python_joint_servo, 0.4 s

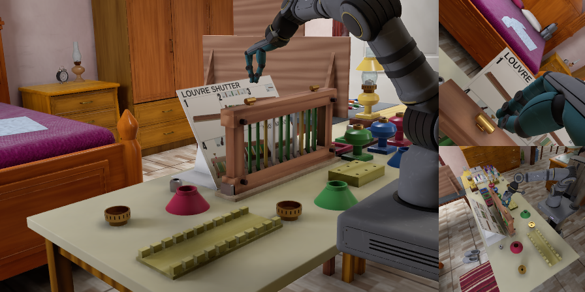R joints -60 33 -92 96 -118 -52 136, 552 -53 315, 11 -1 -99, 99 -4 11, 0, tips 12 35 104, 20 41 105, 5 42 105. Torso joints 520. Base. Camera -262 1008 479, 64 -72 -25, -75 -66 -3
arm.servo_j([-1.042, 0.584, -1.614, 1.670, -2.062, -0.905, 2.376])
arm.gripper.move(0.000)
arm.move_thumb(0.012, 0.035, 0.104)
arm.move_index(0.020, 0.041, 0.105)
arm.move_middle(0.005, 0.042, 0.105)
torso.move(0.520)
base.move(0.000, 0.000, 0.000)

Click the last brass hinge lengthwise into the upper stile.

arm.servo_j([-1.352, 0.564, -1.943, 1.788, -2.133, -0.982, 2.389])
arm.gripper.move(0.039)
arm.move_thumb(0.012, 0.013, 0.104)
arm.move_index(0.020, 0.065, 0.106)
arm.move_middle(0.005, 0.065, 0.105)
